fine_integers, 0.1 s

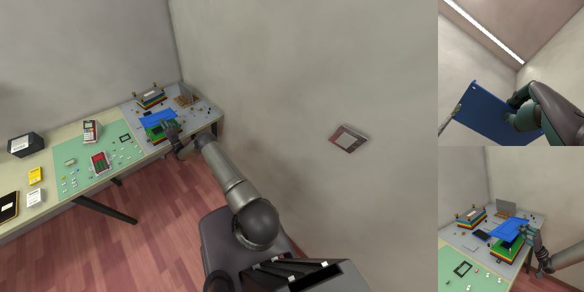R 725 280 993, 90 34 26, -22 -15 96, 0, tips 15 39 124, 23 54 126, 5 54 125, -10 43 56, -22 42 51. Base. Camera 16 134 1599, 58 -17 -80, -28 -96 0
72527,27994,99290,9033,12241,16586,0,1462,3924,12414,2313,5400,12568,484,5429,12510,-1030,4322,5601,-2216,4232,5087,0,0,0

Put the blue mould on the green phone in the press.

72460,27924,97532,8996,12091,16660,0,1750,5472,11880,2174,4447,12168,492,4485,11972,-1063,4266,5587,-2164,4192,5111,-2,0,0
